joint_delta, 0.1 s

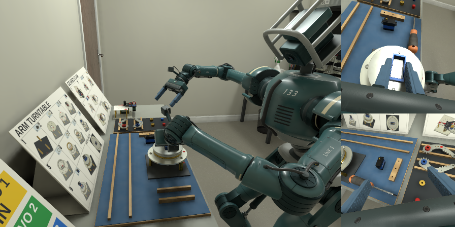R joints 92 86 -84 118 -89 47 4, 491 -319 166, 67 37 -65, 49 -87 0, 110. L joints 74 31 -69 84 -70 63 -46, 525 0 109, 0 -78 -63, -100 0 0, 25. Torso joints 284. Base. Camera 650 693 495, -17 -92 -36, -98 17 3

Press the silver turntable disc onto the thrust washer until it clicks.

R500499500499500500500500 L496499496498495497497475 B500500500
